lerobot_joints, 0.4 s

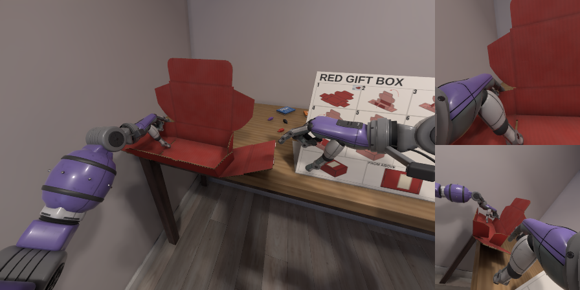R joints 79 59 -27 112 97 -52 -22, 550 -156 108, 28 41 -87, 49 72 49, 52, tips 16 0 125, 15 92 126, 6 44 74, -10 40 66. L joints 71 30 -9 87 46 -46 20, 725 249 42, 51 -46 -73, -86 -19 -48, 64, tips 16 8 122, 15 -98 126, 6 -44 74, -10 -40 66. Torso joints 269. Base. Head 6 34. Camera 212 8 349, 82 8 -56, 10 -100 0
{"right_j1.pos": 78.9, "right_j2.pos": 58.8, "right_j3.pos": -27.5, "right_j4.pos": 111.6, "right_j5.pos": 96.9, "right_j6.pos": -52.3, "right_j7.pos": -22.1, "right_grip.pos": 54, "right_thumb_x.pos": 15.6, "right_thumb_y.pos": 0.4, "right_thumb_z.pos": 124.6, "right_index_x.pos": 15.3, "right_index_y.pos": 91.7, "right_index_z.pos": 125.6, "right_middle_x.pos": 6.1, "right_middle_y.pos": 43.5, "right_middle_z.pos": 74.1, "right_ring_x.pos": -9.9, "right_ring_y.pos": 40.1, "right_ring_z.pos": 66.3, "left_j1.pos": 71.3, "left_j2.pos": 30.2, "left_j3.pos": -8.6, "left_j4.pos": 86.7, "left_j5.pos": 45.8, "left_j6.pos": -45.7, "left_j7.pos": 19.9, "left_grip.pos": 67, "left_thumb_x.pos": 15.8, "left_thumb_y.pos": 8.2, "left_thumb_z.pos": 122.5, "left_index_x.pos": 15.2, "left_index_y.pos": -98.4, "left_index_z.pos": 125.6, "left_middle_x.pos": 6.1, "left_middle_y.pos": -43.5, "left_middle_z.pos": 74.1, "left_ring_x.pos": -9.8, "left_ring_y.pos": -40.3, "left_ring_z.pos": 66.3, "t1.pos": 269.2, "forward.pos": 0.0, "left.pos": 0.0, "turn_left.pos": 0.0, "pan.pos": 5.6, "tilt.pos": 34.4}

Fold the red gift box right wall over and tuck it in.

{"right_j1.pos": 71.3, "right_j2.pos": 59.1, "right_j3.pos": -28.2, "right_j4.pos": 111.3, "right_j5.pos": 97.3, "right_j6.pos": -46.4, "right_j7.pos": -28.2, "right_grip.pos": 42, "right_thumb_x.pos": 15.1, "right_thumb_y.pos": 6.0, "right_thumb_z.pos": 124.9, "right_index_x.pos": 15.2, "right_index_y.pos": 85.4, "right_index_z.pos": 125.9, "right_middle_x.pos": 6.1, "right_middle_y.pos": 43.5, "right_middle_z.pos": 73.5, "right_ring_x.pos": -9.7, "right_ring_y.pos": 40.1, "right_ring_z.pos": 65.9, "left_j1.pos": 71.2, "left_j2.pos": 29.5, "left_j3.pos": -9.1, "left_j4.pos": 85.2, "left_j5.pos": 45.6, "left_j6.pos": -44.6, "left_j7.pos": 19.1, "left_grip.pos": 63, "left_thumb_x.pos": 11.8, "left_thumb_y.pos": 7.7, "left_thumb_z.pos": 122.3, "left_index_x.pos": 14.7, "left_index_y.pos": -90.8, "left_index_z.pos": 127.1, "left_middle_x.pos": 6.1, "left_middle_y.pos": -43.3, "left_middle_z.pos": 74.9, "left_ring_x.pos": -9.7, "left_ring_y.pos": -40.2, "left_ring_z.pos": 66.5, "t1.pos": 269.3, "forward.pos": 0.2, "left.pos": 0.0, "turn_left.pos": 0.0, "pan.pos": 5.6, "tilt.pos": 34.4}
